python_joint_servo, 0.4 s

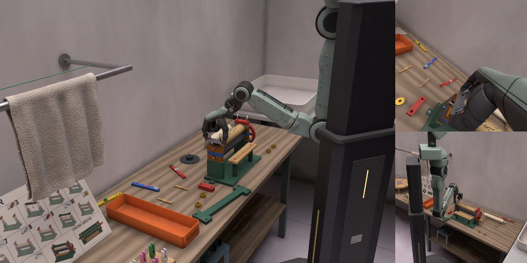R joints -53 -6 125 -8 -83 12, 349 346 206, 0 0 -100, 77 64 0, 43, tips 20 13 149, 20 99 150, 8 53 82, -14 49 74. Torso joints 745. Base. Camera -1041 852 866, 88 -27 -39, -31 -95 -3
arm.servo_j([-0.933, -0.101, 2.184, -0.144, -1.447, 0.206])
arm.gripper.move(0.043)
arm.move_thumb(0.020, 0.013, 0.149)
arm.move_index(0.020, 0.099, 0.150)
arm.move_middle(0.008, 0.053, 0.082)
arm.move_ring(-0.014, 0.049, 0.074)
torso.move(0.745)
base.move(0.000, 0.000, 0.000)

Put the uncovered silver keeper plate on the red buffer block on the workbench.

arm.servo_j([-0.936, -0.045, 2.277, -0.145, -1.597, 0.186])
arm.gripper.move(0.029)
arm.move_thumb(0.021, 0.026, 0.148)
arm.move_index(0.021, 0.086, 0.149)
arm.move_middle(0.008, 0.053, 0.077)
arm.move_ring(-0.014, 0.051, 0.069)
